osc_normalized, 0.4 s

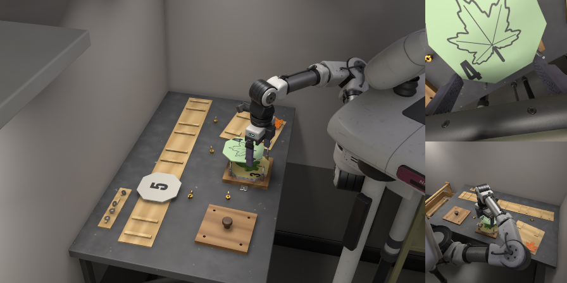R 525 95 99, 0 -1 -100, 27 -96 1, 106. Base. Camera -222 960 987, 60 -53 -60, -66 -75 1

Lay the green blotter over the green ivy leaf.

[-0.100, -0.046, 0.001, 0.001, -0.015, -0.018, -0.75, 0.000, 0.000, 0.000]
